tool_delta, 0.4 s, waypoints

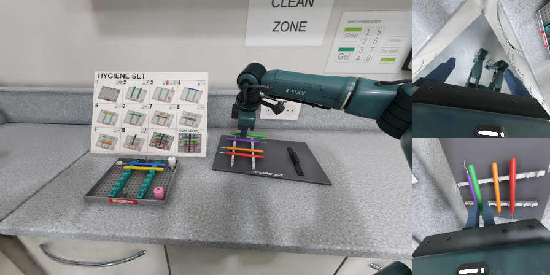R 131 259 527, 7 92 38, -18 39 -90, 9. L -321 173 82, 0 100 0, 80 0 60, 110. Base. Head -19 28. Camera 1218, 0 47 88, 100 0 0

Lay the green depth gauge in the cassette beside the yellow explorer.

R436585462499497492491 L500500500 B500500500
